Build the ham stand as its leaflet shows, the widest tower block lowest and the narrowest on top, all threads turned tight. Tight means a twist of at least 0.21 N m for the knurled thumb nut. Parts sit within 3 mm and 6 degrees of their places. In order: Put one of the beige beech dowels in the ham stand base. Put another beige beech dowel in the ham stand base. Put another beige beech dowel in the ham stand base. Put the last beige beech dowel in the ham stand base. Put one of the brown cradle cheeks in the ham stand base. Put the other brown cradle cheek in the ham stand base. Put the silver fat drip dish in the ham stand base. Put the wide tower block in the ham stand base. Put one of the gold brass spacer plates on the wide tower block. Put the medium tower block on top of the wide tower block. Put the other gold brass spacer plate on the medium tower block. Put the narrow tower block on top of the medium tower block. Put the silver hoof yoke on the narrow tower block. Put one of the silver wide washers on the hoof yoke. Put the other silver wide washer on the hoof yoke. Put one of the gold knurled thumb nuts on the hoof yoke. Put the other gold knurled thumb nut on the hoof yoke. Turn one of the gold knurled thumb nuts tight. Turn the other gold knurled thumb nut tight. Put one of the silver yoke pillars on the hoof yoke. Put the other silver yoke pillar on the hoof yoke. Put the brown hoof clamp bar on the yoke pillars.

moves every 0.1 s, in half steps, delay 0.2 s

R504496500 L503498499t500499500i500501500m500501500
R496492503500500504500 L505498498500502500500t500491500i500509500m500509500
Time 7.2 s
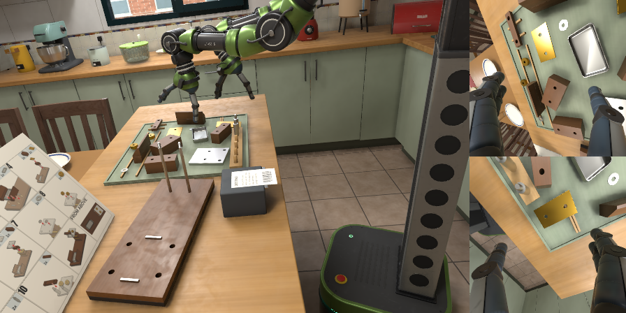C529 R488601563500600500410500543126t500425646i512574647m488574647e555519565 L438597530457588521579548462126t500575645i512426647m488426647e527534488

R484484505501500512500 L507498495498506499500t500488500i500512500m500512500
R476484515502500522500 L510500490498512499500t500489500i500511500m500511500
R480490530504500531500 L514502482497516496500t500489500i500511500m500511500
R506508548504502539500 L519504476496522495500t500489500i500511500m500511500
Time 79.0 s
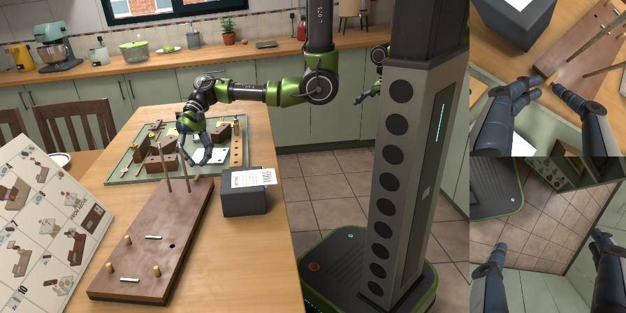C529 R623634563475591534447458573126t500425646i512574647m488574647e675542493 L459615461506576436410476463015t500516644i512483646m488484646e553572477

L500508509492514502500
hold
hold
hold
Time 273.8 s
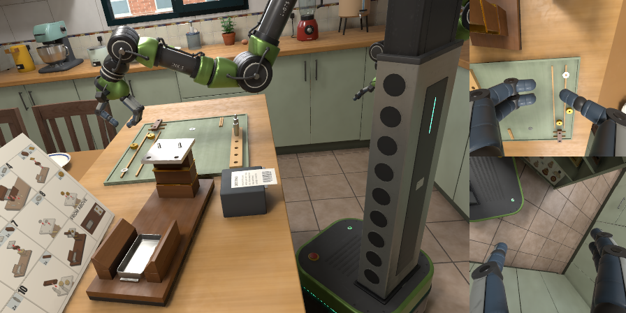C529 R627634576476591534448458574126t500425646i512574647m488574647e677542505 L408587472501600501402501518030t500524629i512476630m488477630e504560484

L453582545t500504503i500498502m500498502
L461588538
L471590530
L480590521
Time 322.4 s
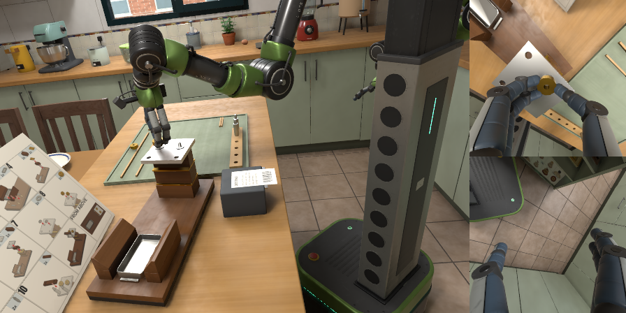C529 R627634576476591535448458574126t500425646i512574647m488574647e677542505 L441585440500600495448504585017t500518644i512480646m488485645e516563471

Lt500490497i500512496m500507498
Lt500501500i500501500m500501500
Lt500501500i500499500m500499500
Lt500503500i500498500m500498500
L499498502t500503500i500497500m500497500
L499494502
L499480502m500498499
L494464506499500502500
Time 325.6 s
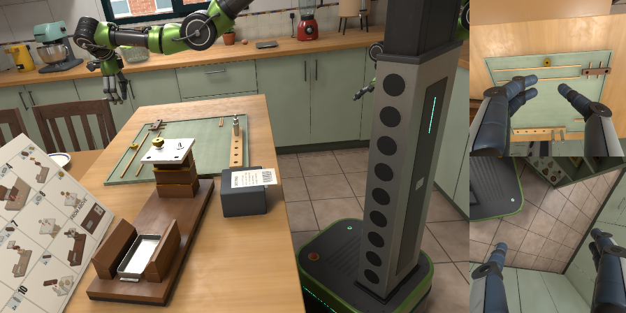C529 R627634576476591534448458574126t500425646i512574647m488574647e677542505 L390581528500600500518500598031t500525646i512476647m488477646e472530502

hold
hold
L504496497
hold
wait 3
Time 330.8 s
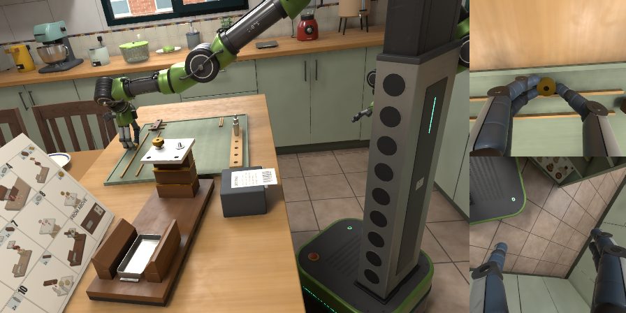C529 R627659576476591534448458574126t500425646i512574647m488574647e677567505 L390626528500600500518500598023t500520646i512480647m488480647e471554502

Lt500476489i500516493m500517493
Lt500475487i500518492m500519492
Lt500476489i500519493m500520492
hold
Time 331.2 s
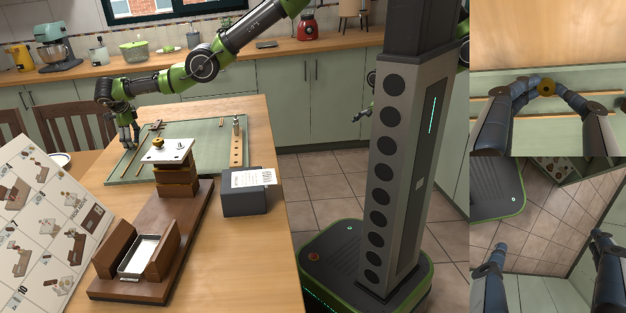C529 R627659576476591534448458574126t500425646i512574647m488574647e677567505 L390626528500600500518500598019t500518645i512482646m488481647e471554502

Lt500478490i500519492
hold
hold
L503480499
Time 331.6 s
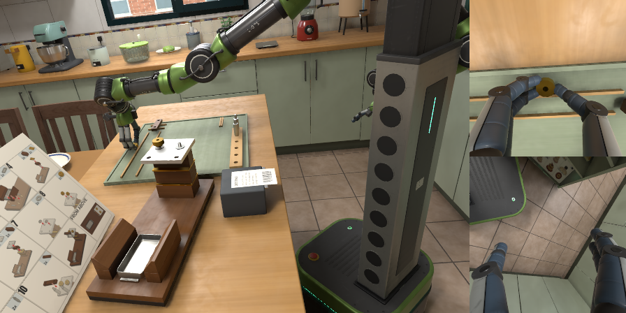C529 R627659576476591534448458574126t500425646i512574647m488574647e677567505 L390626528500600500518500598019t500517644i512482647m488481647e471554502

L504464493500496500500
L507454470500484500500
L513454441500466500500
L524462404498446499500
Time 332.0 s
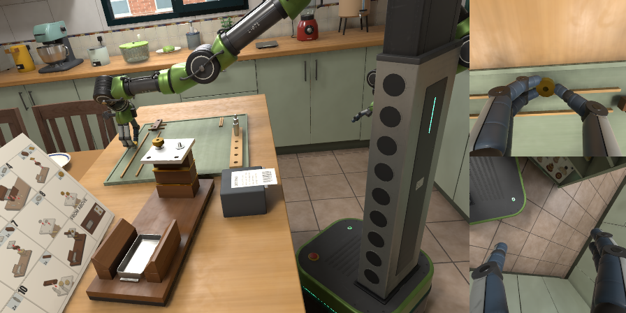C529 R627659576476591534448458574126t500425646i512574647m488574647e677567505 L390624528500600500518500598019t500517644i512482646m488481647e472554502

L533468377498430499500
L544476358498418499500
L553482354497412501500
L556486360497414501500
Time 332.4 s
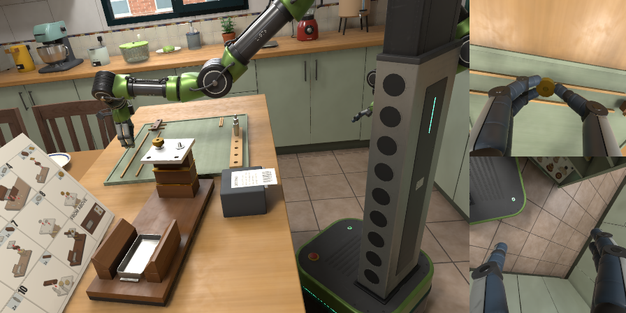C529 R627659576476591534448458574126t500425646i512574647m488574647e677567505 L392618516500600499495501600019t500517644i512482646m488481647e479565496

L555488375498420499500
L548490401498434499500
L537492427498450499500
L523494456498470499500
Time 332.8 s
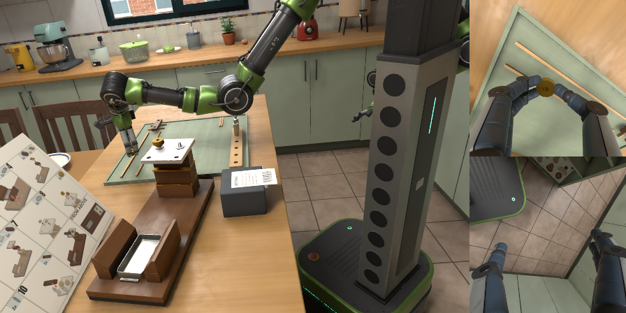C529 R627659576476591534448458574126t500425646i512574647m488574647e677567505 L400616493501600499448501586019t500517644i512482646m488481647e491576488

hold
hold
L504498497t500479491m500521491
hold
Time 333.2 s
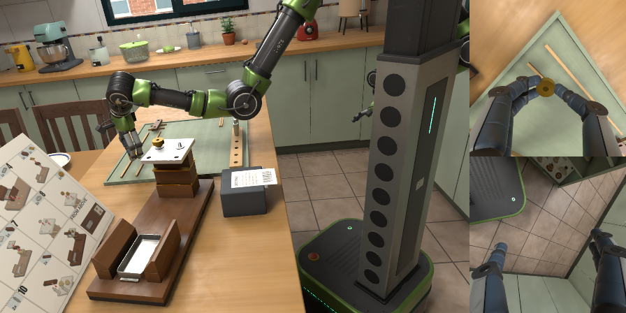C529 R627659576476591534448458574126t500425646i512574647m488574647e677567505 L403615486501600499435502576019t500517644i512482646m488481647e497580486

hold
R502498501 L503496499
R502490501e502490501 L502488501e500492500
R502478501e502478501 L502476501e500478500
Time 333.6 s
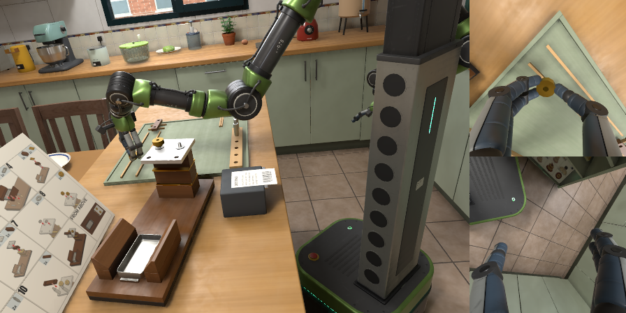C529 R627659576476591534448458574126t500425646i512574647m488574647e677567505 L403615485502600498434502575019t500518644i512482646m488481647e497580486

R502464501e502462501 L502460501e500462500
R502450501e502450501 L502446501e500450500
R502436501e503442499 L503432499e498444499
R502432501e503440499 L503430499e498442499
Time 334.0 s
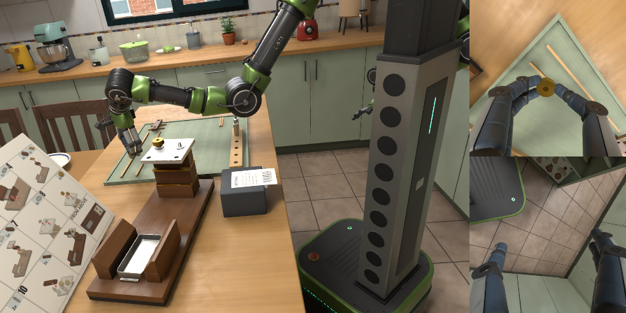C529 R627656576476591534448458574126t500425646i512574647m488574647e677565505 L403612485502600498434502575019t500518644i512482646m488481647e497578486

R503432499e504438497 L503430499e498442499
R503440499e503440499 L502436501e500442500
R503442499e500440500 L502438501e500442500
R502442501e500442500 L502438501e500442500
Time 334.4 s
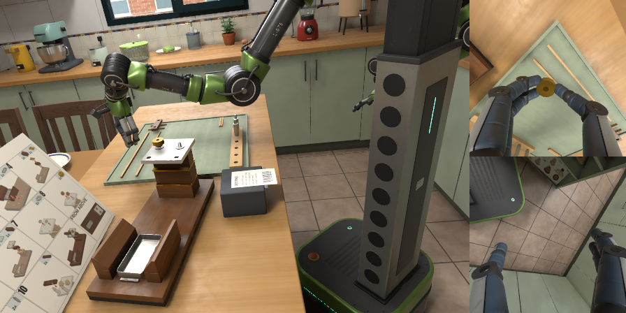C529 R627645576476591534448458574126t500425646i512574647m488574647e677556505 L403602485502600498434502575019t500518644i512482646m488481647e496569486

R502442501e500442500 L502440501e500442500
R502440501e502442501 L502440501e500442500
R502444501e502442501 L502442501e500442500
R502442501e502442501 L502440501e500442500
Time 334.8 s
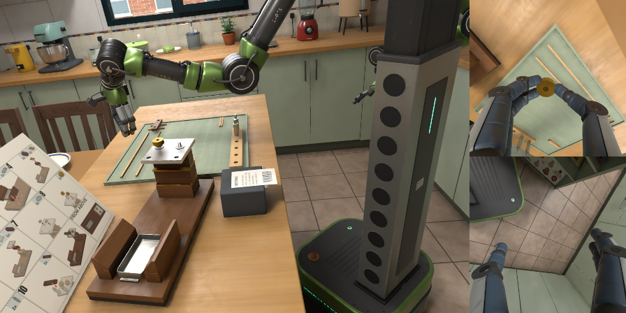C529 R627638576476591534448458574126t500425646i512574647m488574647e677547505 L403594485502600498434502575019t500518644i512482646m488481647e496561486

R504444502e502442501 L503442499e502442501
R504444502e500442500 L503440499e502442501
R504444502e500442500 L503442499e502442501
R502442501e502442501 L504440502e500442500
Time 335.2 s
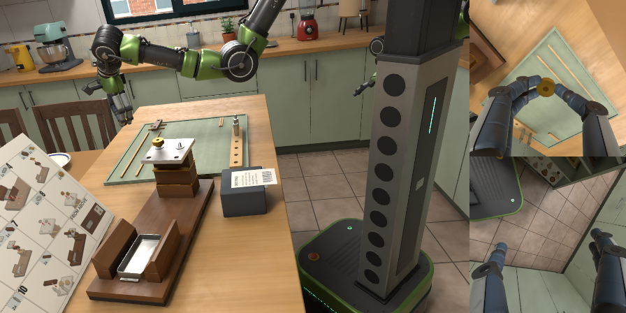C529 R627628576476591534448458574126t500425646i512574647m488574647e677539505 L403584485502600498434502575019t500518644i512482646m488481647e496552486

R503442499e502442501 L504440502e500442500
R503442499e502442501 L504438502e500442500
R503442499e502442501 L502440501e500442500
R502446501e501442503 L503442499e500442500
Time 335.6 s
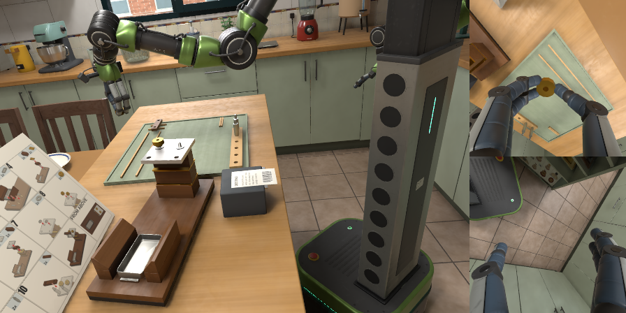C529 R627619576476591534448458574126t500425646i512574647m488574647e677530505 L403576485502600498434502575019t500518644i512482646m488481647e496543486

R502452501e500444504 L503450499e503442499
R502464501e498456504 L503462499e504454500
Le503470499
L502488501
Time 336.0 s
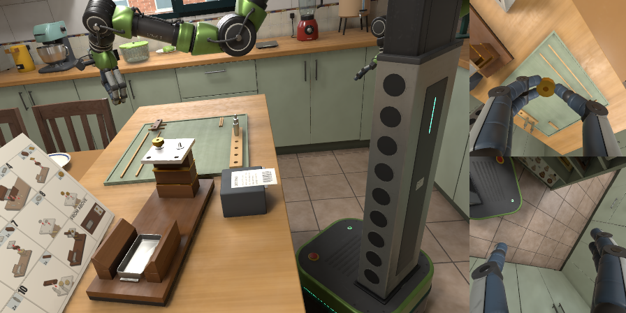C529 R627611576476591534448458574126t500425646i512574647m488574647e677521505 L403567485502600498434502575019t500518644i512482646m488481647e496534486

hold
hold
hold
hold
B497497500
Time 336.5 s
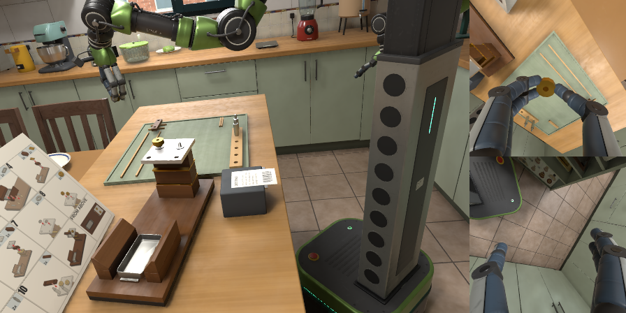C529 R627609576476591534448458574126t500425646i512574647m488574647e677518505 L403566485502600498434502575019t500518644i512482646m488481647e497531486

B490489501
B480477503
B470466504
L519486499501498503500 B464458504
B462456504
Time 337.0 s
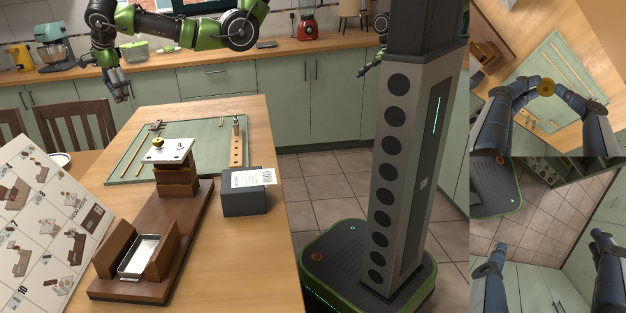C529 R630609576477591534447458574126t500425646i512574647m488574647e683518505 L407567484502600498434503575019t500518644i512482646m488481647e503531485

B465460505
B472468504
Lt500479492i500520492m500521491 B482479503
hold
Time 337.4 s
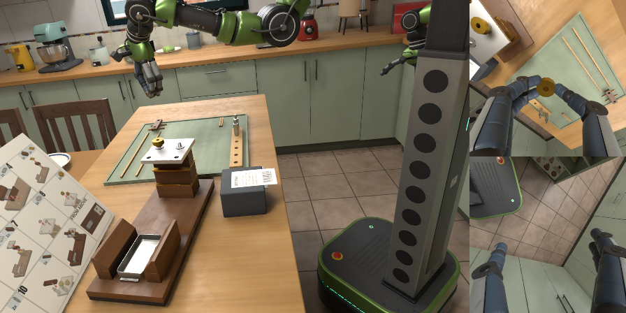C529 R656609574475591534447458574126t500425646i512574647m488574647e705517504 L434564480501600499432501574019t500518644i512482646m488481647e526531482

hold
hold
hold
hold
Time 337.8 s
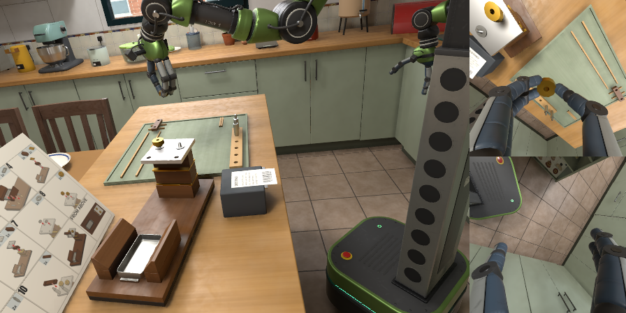C529 R662609575475591534446458573126t500425646i512574647m488574647e713518506 L440565479501600499432502573019t500518645i512483646m488482646e533530481

hold
hold
hold
hold
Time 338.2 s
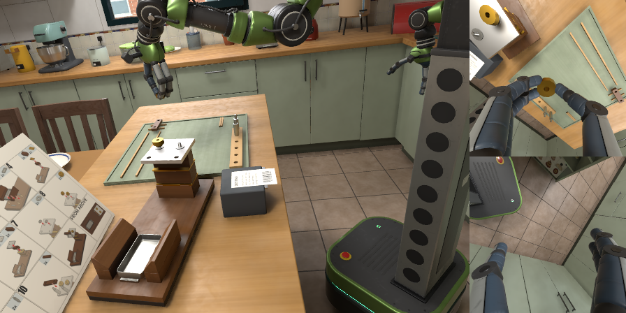C529 R660609574475591534446458573126t500425646i512574647m488574647e712518505 L438566479502600499432502573019t500519645i512483646m488482646e533531482

hold
hold
hold
hold
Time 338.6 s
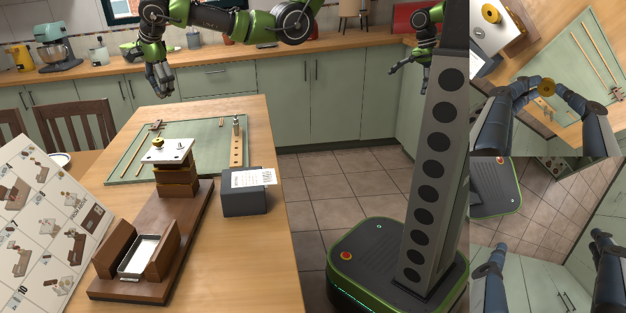C529 R661609574475591534446458573126t500425646i512574647m488574647e713518505 L439565479501600499432502573019t500519645i512483646m488482646e533531481

hold
L508498484500492500500
L512500465500480500500
L519502435500464500500
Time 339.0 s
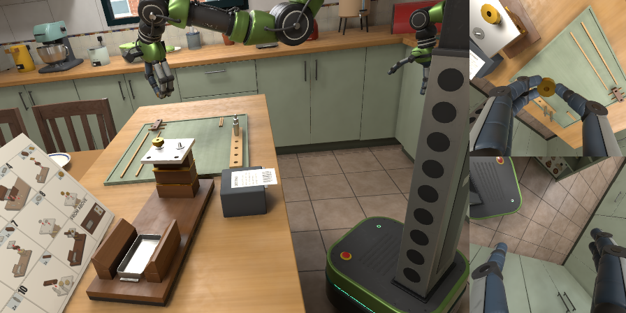C529 R661609574475591534446458573126t500425646i512574647m488574647e713518505 L439565479501600499432502573019t500519645i512483646m488482646e533531482

L528504413498448499500
L536504390498436499500
L545506377498426499500
L550510368498420499500
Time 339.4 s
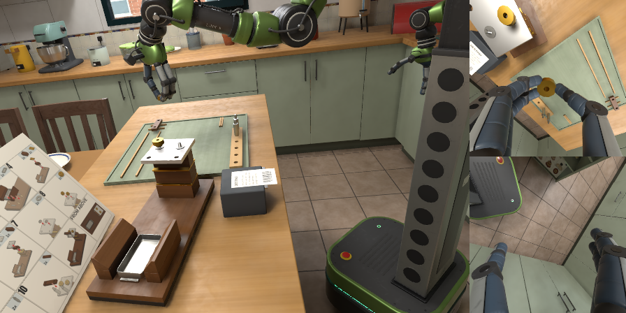C529 R661609575475591534446458573126t500425646i512574647m488574647e713518505 L441566472502600499422502563019t500519645i512483646m488482646e535532479

L552514369498418499500
L551524378499422497500
L547532394498430499500
L537538422498448499500
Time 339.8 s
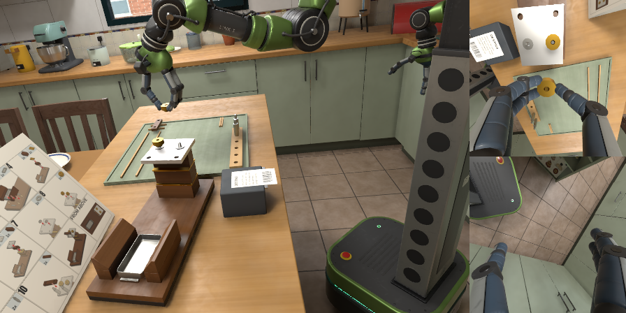C529 R661609574475591534446458573126t500425646i512574647m488574647e713518505 L447568452503600500404503527019t500519645i512483646m488482646e541535475

L526540451498466499500
L514528474498482499500
L508518489
L504506497
